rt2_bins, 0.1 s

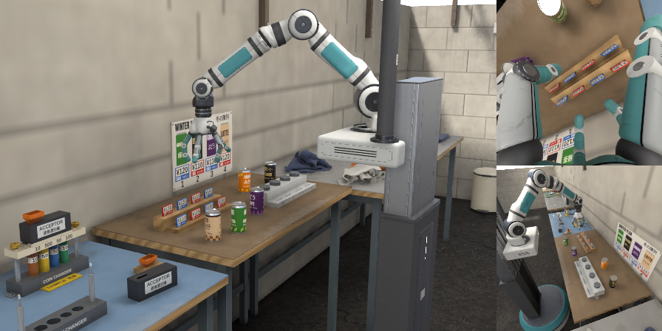R 570 306 243, 0 0 -100, 100 8 0, 96, tips 0 -56 146, 112 -36 130, 33 45 147, -33 45 147, -112 -36 130. Base. Camera -679 1888 656, 54 -81 -21, -83 -56 0

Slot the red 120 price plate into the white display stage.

0 127 128 121 128 128 128 100 128 128 128 128 128 128 128 128 128 128 128 128 128 128 128 128 128 128
